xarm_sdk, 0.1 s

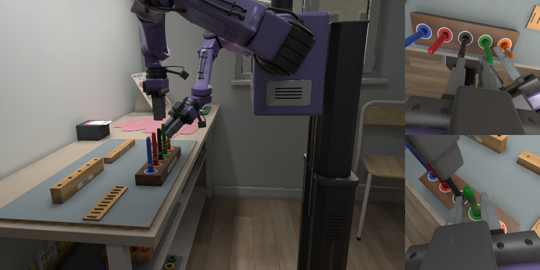R 421 -58 920, 53 63 -57, 76 -65 0, 26. L 427 -16 990, 0 1 -100, -3 -100 -1, 24. Base. Camera 158 915 1183, 13 -96 -26, -99 -13 -3
right.set_servo_cartesian([420.6, -57.6, 920.0, -179.6, -55.3, 49.3])
right.set_gripper_position(236)
left.set_servo_cartesian([427.2, -15.9, 990.2, -179.6, 0.1, -1.8])
left.set_gripper_position(221)
base.move(0.0, 0.0, 0.0)

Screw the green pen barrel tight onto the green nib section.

right.set_servo_cartesian([418.7, -56.2, 901.9, -179.6, -55.3, 39.7])
left.set_servo_cartesian([426.7, -47.8, 979.0, -180.0, 0.4, 11.7])
